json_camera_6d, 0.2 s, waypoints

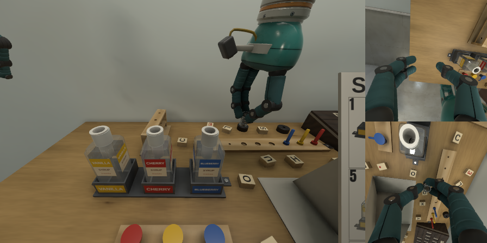R 134 -18 255, -2 83 55, -20 -55 81, 6, tips 0 -13 145, 12 7 146, -12 13 147. L -367 -95 224, 0 87 49, 100 -4 7, 40, tips 0 29 145, 12 -28 147, -12 -28 146. Base. Head 0 30. Camera 287, 0 -87 -50
{"right": {"position": [0.134, -0.018, 0.255], "rotation": [-0.979, 0.094, -0.181, -0.203, -0.546, 0.813], "gripper": 0.006, "thumb": [0.000, -0.013, 0.145], "index": [0.012, 0.007, 0.146], "middle": [-0.012, 0.013, 0.147]}, "left": {"position": [-0.367, -0.095, 0.224], "rotation": [-0.078, -0.493, 0.867, 0.997, -0.038, 0.068], "gripper": 0.040, "thumb": [0.000, 0.029, 0.145], "index": [0.012, -0.028, 0.147], "middle": [-0.012, -0.028, 0.146]}, "base": [0.000, 0.000, 0.000], "head": [0.000, 0.519]}

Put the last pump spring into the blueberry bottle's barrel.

{"right": {"position": [0.092, -0.029, 0.223], "rotation": [-0.979, 0.092, -0.182, -0.203, -0.543, 0.815], "gripper": 0.000, "thumb": [0.000, -0.010, 0.144], "index": [0.012, 0.006, 0.145], "middle": [-0.012, 0.009, 0.146]}, "left": {"position": [-0.367, -0.096, 0.224], "rotation": [-0.078, -0.494, 0.866, 0.997, -0.039, 0.067], "gripper": 0.040, "thumb": [0.000, 0.029, 0.145], "index": [0.012, -0.028, 0.147], "middle": [-0.012, -0.029, 0.146]}, "base": [0.000, 0.000, 0.000], "head": [-0.002, 0.519]}
